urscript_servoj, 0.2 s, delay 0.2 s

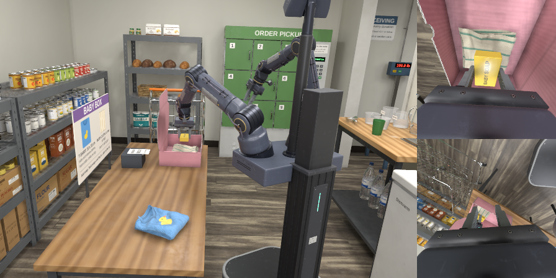R joints -78 36 -76 106 -143 -50 72, 463 -66 331, 32 25 -91, -94 -3 -34, 40. L joints 16 54 10 72 -29 44 -21, 620 271 104, 18 -10 -98, 46 89 -1, 52. Torso joints 586. Base. Camera -1068 996 666, 84 -45 -30, -46 -89 4
servoj([-1.3535, 0.6293, -1.3201, 1.8482, -2.5024, -0.8641, 1.2597]) # right
rq_move(163) # right
servoj([0.2722, 0.9388, 0.1754, 1.2622, -0.5040, 0.7751, -0.3641]) # left
rq_move(135) # left
set_torso([0.586])
set_base([0.000, 0.000, 0.0000])

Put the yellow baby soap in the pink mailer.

servoj([0.2906, 1.0333, 0.1579, 1.2381, -0.5269, 0.6977, -0.3611]) # left
rq_move(140) # left
set_base([0.000, 0.000, 0.0001])
